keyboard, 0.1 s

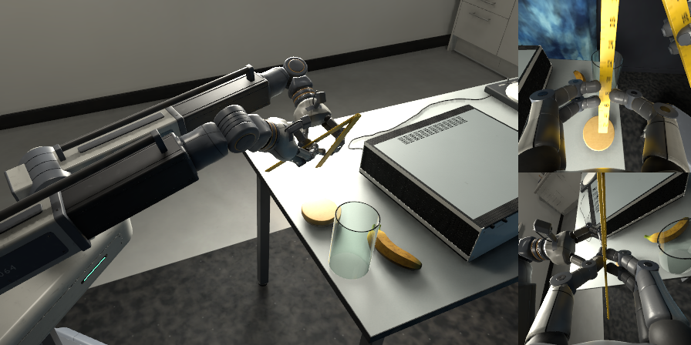R 107 561 810, 61 54 58, 32 50 -80, 0, tips 0 -8 145, 12 8 146, -12 8 146. L 169 628 872, 33 46 -83, -93 -1 -37, 10, tips 0 14 130, 12 -13 131, -12 -13 131. Camera 855, 0 62 79, 100 0 0

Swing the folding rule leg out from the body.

R> a3 r5 s4 k1 q2 j3 L> x10
